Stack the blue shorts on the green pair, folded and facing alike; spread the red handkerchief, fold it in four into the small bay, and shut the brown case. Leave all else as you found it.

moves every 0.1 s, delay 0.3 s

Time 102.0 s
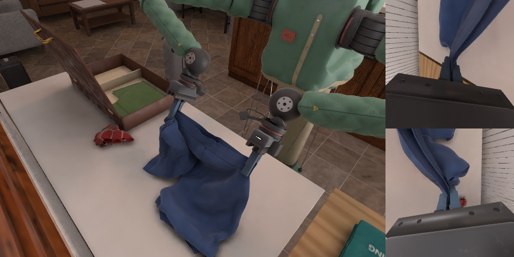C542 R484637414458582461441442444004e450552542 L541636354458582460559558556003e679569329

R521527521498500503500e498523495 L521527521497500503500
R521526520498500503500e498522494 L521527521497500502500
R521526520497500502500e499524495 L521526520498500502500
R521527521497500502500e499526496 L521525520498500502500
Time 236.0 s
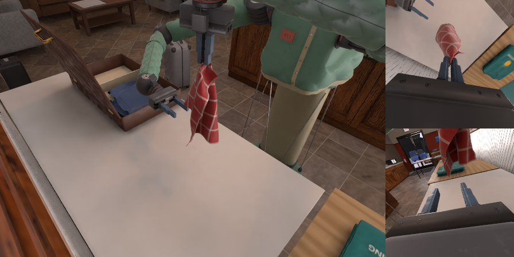C542 R491631419569507428427500431051e461621585 L507566386500600500590500457007e622540341

hold
hold
hold
hold
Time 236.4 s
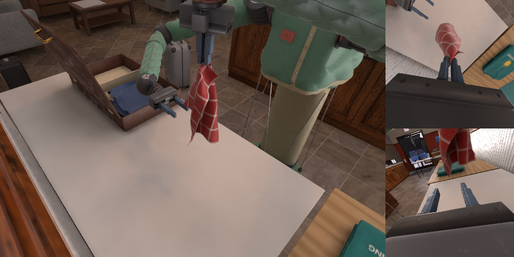C542 R491631419569507428427500431051e461621585 L507566386500600500590500457007e622540341

hold
hold
hold
hold
hold
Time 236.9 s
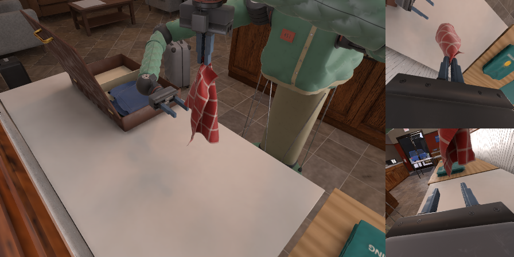C542 R491631419569507428427500431051e461621585 L507566386500600500590500457007e622540341

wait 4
R514499488500500500497e502517483
R525499476e505530472
R530500471e507536466
R527499474e506528469
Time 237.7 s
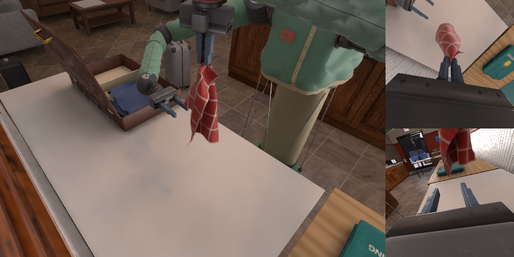C542 R493631418569507428427500431051e461622584 L507566386500600500590500457007e622540341

R526500476e503518470 L502498501
R523499478e500510472
R521499480e499507474
R519499482500500500497e499506475
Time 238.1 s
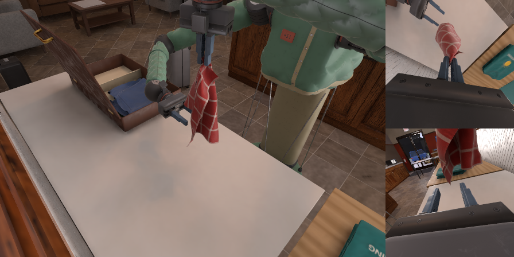C542 R504632407569507428428500431048e463633573 L507566386500600500590500457007e622540341

R517498484
R514499486
R513498487
R512499488
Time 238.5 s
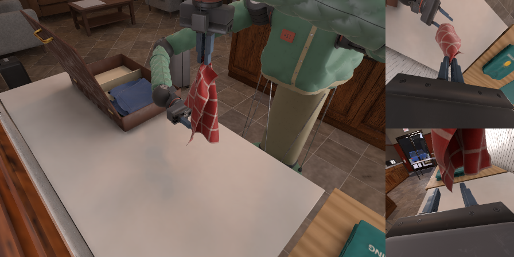C542 R511632399569507428428500431047e462634565 L507566386500600500590500457007e622540341

R511499490
R509499492
R505498495
hold
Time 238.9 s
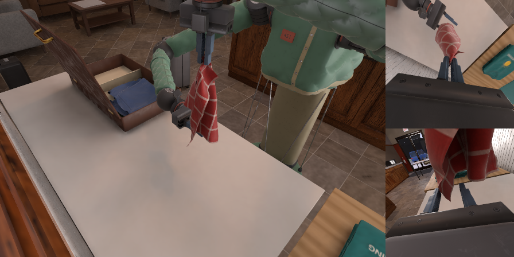C542 R516632394569507428428500431045e462635559 L507566386500600500590500457007e622540341

hold
hold
hold
hold
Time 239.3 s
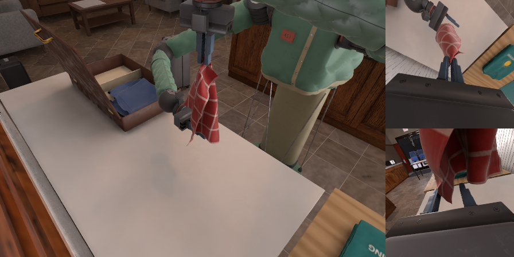C542 R517632393569507428428500431045e462636557 L507566386500600500590500457007e622540341

R504498497500500500497e500500492
R507497495500500500495
R508497494
R508499495500500501492
R506498496
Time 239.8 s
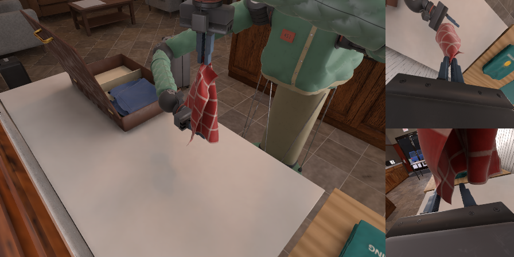C542 R517632392569507428428500431045e462635556 L507566386500600500590500457007e622540341

R504498497500500500500
hold
hold
R502498500500500500493
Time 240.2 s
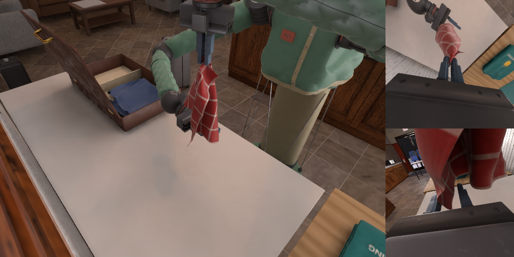C542 R520631390569507428428499431036e462635554 L507566386500600500590500457007e622540341

hold
R502499500500500500487
hold
R502499499500500500492
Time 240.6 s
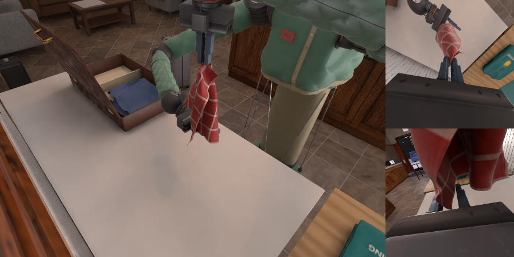C542 R520631390569507428428500431029e462635554 L507566386500600500590500457007e622540341

hold
hold
hold
hold
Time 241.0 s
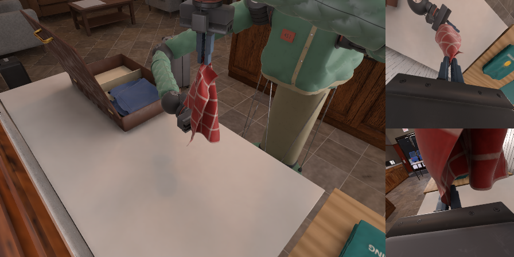C542 R520631389569506428428500431005e462635554 L507566386500600500590500457007e622540341

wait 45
R501498500500500501495
hold
hold
R502499500
hold
hold
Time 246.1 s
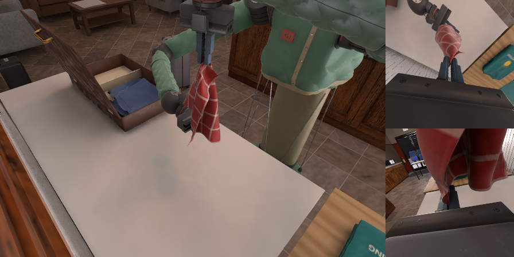C542 R520631389569507428428499431002e462635554 L507566386500600500590500457007e622540341

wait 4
R495496507503500502500 L510501492502497502500
R488494514505500504500 L517504485504493504500
R485491517506500506500e487470512 L522506480505491505500
R486492517507500507500 L521507481506491504500
R486490517507500507500 L520508483506491504500
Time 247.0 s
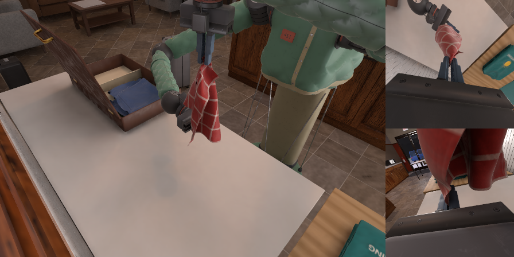C542 R517630392568511428427500431002e460630556 L510567383497600502592504461007e627542339

R487490516507500507500 L517509485506491504500
R487490515507500507500 L516509486506491504500e523515492
R487489514508500507500 L515510487507491504500
R488489513508500507500 L514510489507491504500
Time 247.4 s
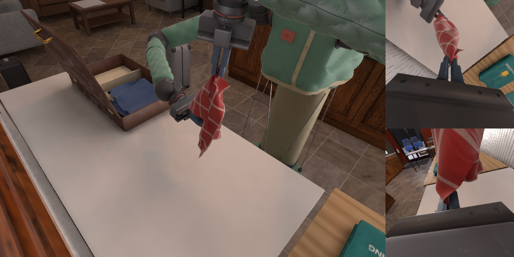C542 R512628398567523429427500431002e455616563 L517570377491599509596511473007e640548334

R489488512508499508500e493471500 L513511490508491504500
R491487510508499508500e493470498 L511511491508491504500
R491486510509500508500 L511512492508490504500
R490486511510500509500 L511514494509491503500
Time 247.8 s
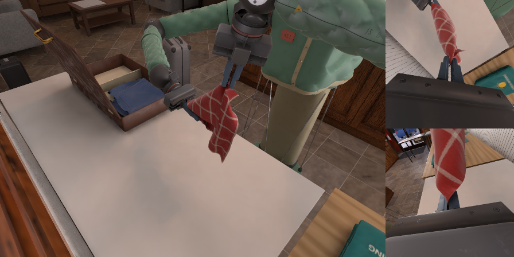C542 R506624404564537432427500431002e452603566 L523575372484597517597519487007e651554331

R490484511510500509500 L510514495509491503500
R490483510510500509500 L509516495509491504500
R490482510510500509500 L508517495509491504500
R491482509510500510500 L509518495510491503500e517519499
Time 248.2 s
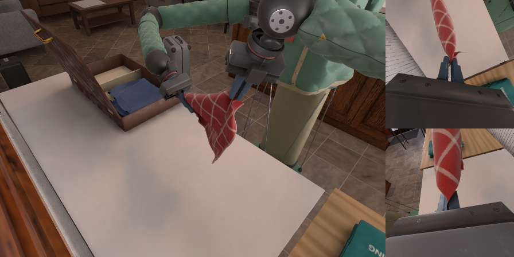C542 R501619408559553438428500431002e450590567 L527580368476594526597524502007e661562329

R492482508510500510500e497474488 L508518497511491503500e517518499
R493481508510500510500e497471486 L506518498511491503500
R493478507510500510500 L505517499511491503500
R495483506511500509500 L505520501510492502500
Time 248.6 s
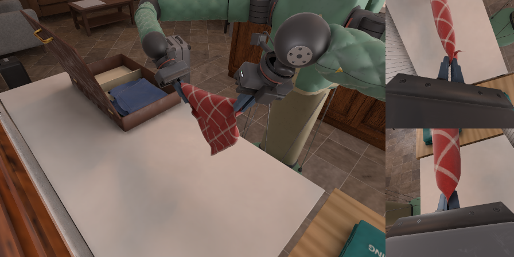C542 R497612412550568447427500431002e449580565 L530588366468588534594527519007e671569329

R495480504510500509500 L503517501511492502500e511516501
R496482503510500509500e500477478 L501518503511492502500
R497481503510500510500 L501518504511492502500e508516501
R498484503510500509500 L500520505511493501500
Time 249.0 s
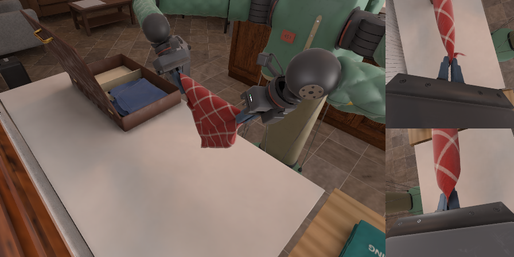C542 R494604414540581457427500431002e448567561 L532596366459581543590527534007e678576329

R498477501509500509500 L498515506511493502500
R498482502510500509500 L498519508511493501500
R498481502510500510500 L497518508511493501500
R498481502510500510500 L496518508512493501500
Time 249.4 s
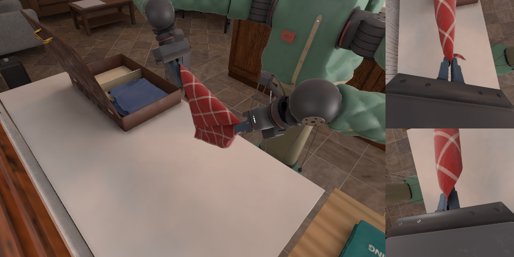C542 R493597415529591469427500431002e449557554 L531604367453572550585522548007e683583330

R498481502509500509500 L496519509512494500500
R498480502510500509500 L495520511512494500500
R498480502510500509500 L493519512512494500500e494518502
R499479501510500509500 L492519513512494500500e493518502
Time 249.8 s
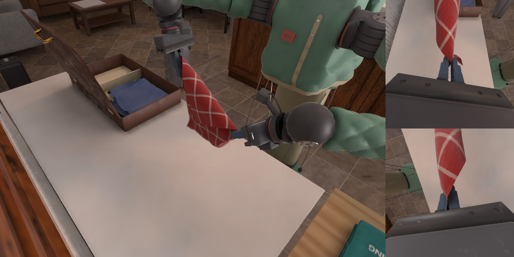C542 R492590415516597483427500431002e451548545 L530613370446562557579514560007e685590331

R499480501509500508500 L492517513511495500500e492518502
R500488502505500506500 L495512509507497500500
hold
R500498503500500500500
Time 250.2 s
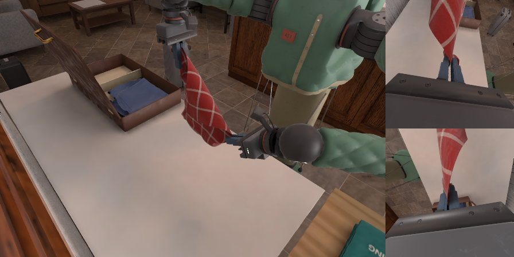C542 R491582415503600497427500431002e454538537 L527621374441552562574503567007e685596332

hold
hold
R500499501
hold
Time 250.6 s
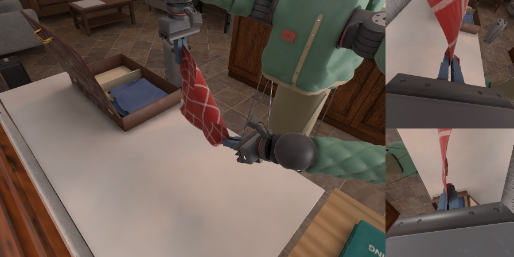C542 R491580415499600500427500431002e454536536 L526623375440549563573500569007e685598332

hold
hold
hold
hold
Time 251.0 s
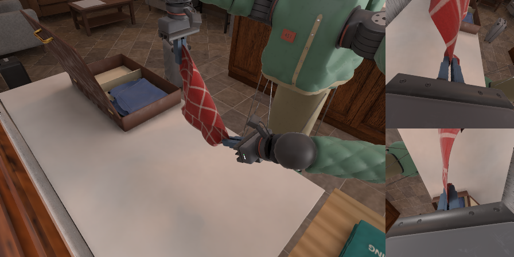C542 R491580415500600500427500431002e454536535 L526623375440549563573500569007e685598332

hold
hold
L492506511501500502500
L484513519503500503500
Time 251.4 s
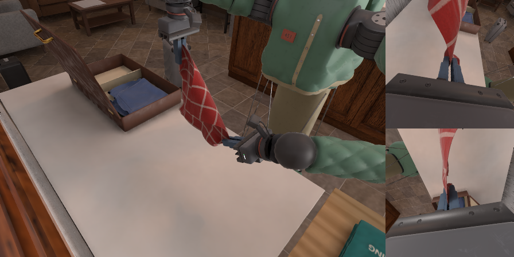C542 R491580415500600500427500431002e454536536 L526623375440549563573500569007e685598332

L481517522505500504500
L484515518505500504500
L489511514505500505500
L494507509504499505504e492518504
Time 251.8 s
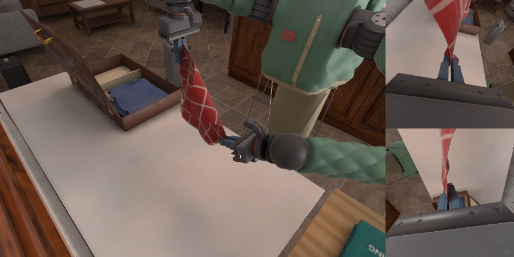C542 R491580415500600500427500431002e454536536 L522627380439546565573500569007e680603332

L498505505504499504500
L500503501504500504519
L502502499505500505500
L504501497505500505524
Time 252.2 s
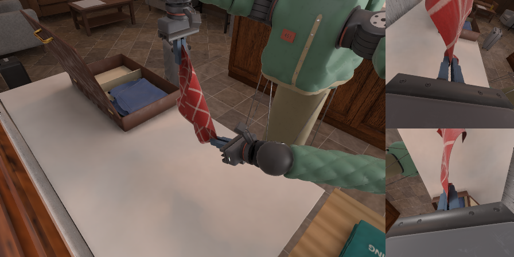C542 R491580415500600500427500431002e454536536 L517632384436537567572500569009e679610334

L508500494505500504500
L509499492504500504500
L507499494
L503498499501500501500
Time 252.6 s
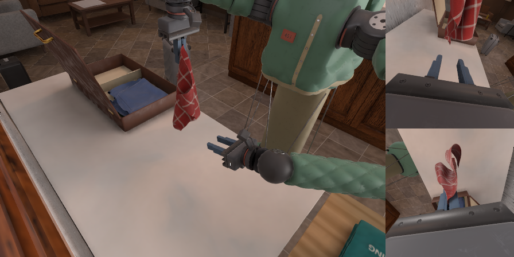C542 R491580415500600500427500431002e454536536 L518633383434528569572500569050e682617336

hold
hold
hold
L500499501
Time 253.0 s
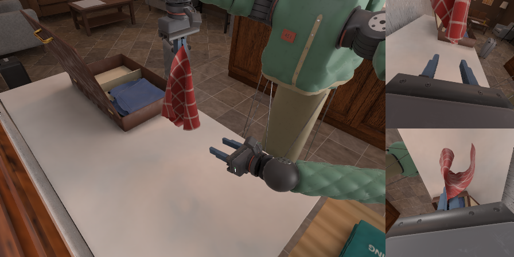C542 R491580415500600500427500431002e454536536 L521633381433524570572500569050e684619337

L499499502
L498499503
hold
hold
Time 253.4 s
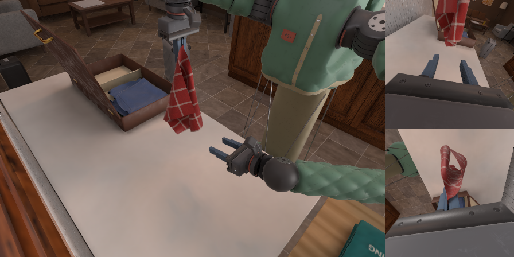C542 R491580415500600500427500431002e454537536 L521633381433524570572500569050e684619337

hold
hold
hold
hold
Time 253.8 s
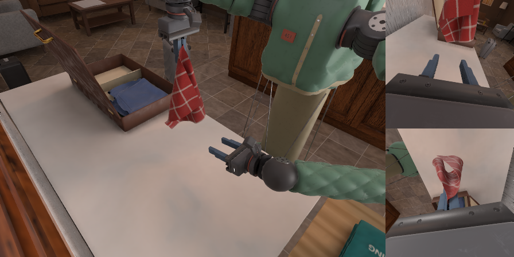C542 R491580415500600500427500431002e454536536 L520634381433524570572500569050e683620337

hold
hold
hold
hold
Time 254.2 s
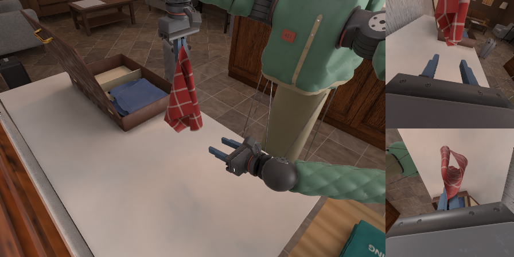C542 R491580415500600500427500431002e454536536 L520633381433524570572500569050e683620337

hold
hold
hold
hold
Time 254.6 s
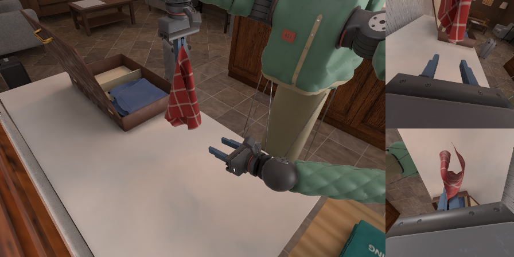C542 R491580415500600500427500431002e454536536 L520633381433524570572500569050e683620337

hold
hold
hold
hold
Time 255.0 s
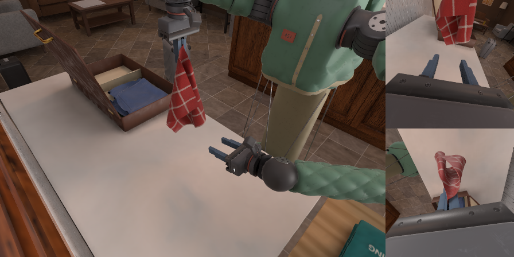C542 R491580415500600500427500431002e454536536 L520633381433524570572500569050e683620337

hold
hold
hold
hold
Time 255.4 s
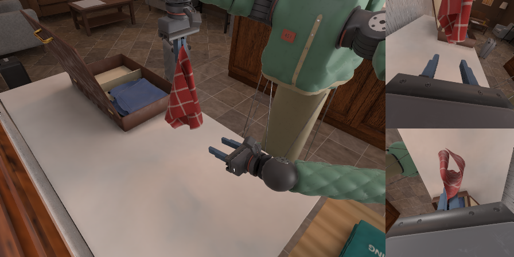C542 R491580415500600500427500431002e454536536 L520633381433524570572500569050e683620337

hold
hold
hold
hold
